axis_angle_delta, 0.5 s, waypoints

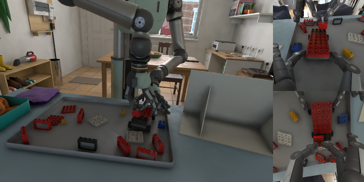R 514 -310 109, 0 0 -100, 78 63 0, 6, tips 0 -9 145, 23 83 143, 0 14 147, -23 80 144. L 456 -214 48, 58 -69 -44, -78 -62 -7, 71, tips 0 47 145, 23 -102 129, 0 -42 147, -23 -102 129. Base. Camera 984 -638 410, -76 52 -38, 54 84 6

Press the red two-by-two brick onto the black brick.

right position: 0.0 0.0 0.0; gripper: 0.0; thumb: 0.0 0.5 -0.2; index: 0.0 0.0 0.0; middle: 0.0 -0.8 -0.3; ring: 0.0 0.1 0.0
left position: 0.0 0.0 0.0; gripper: 4.4; thumb: 0.0 -1.6 -0.1; index: 0.0 0.6 0.4; middle: 0.0 2.4 -0.4; ring: 0.0 0.5 0.4
base: 0.0 0.0 0.0
